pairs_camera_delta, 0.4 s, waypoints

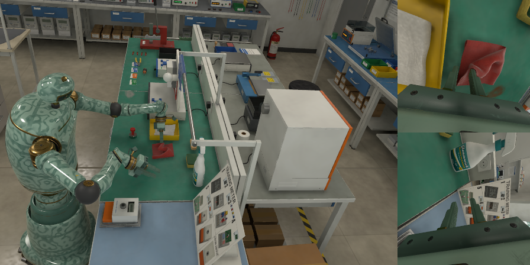R -213 200 1642, 81 41 42, 58 -69 -44, 30. L -231 47 2078, 0 96 29, 11 28 -95, 26. Base. Camera 2107, 9 -81 -58

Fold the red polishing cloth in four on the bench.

R: position x=+0 y=+0 z=+0 | L: position x=-1 y=-22 z=-26 rotation rx=+6.0 ry=-0.7 rz=+1.2 grip=+1 | base forward=+0 left=+0 turn_left=+0.0
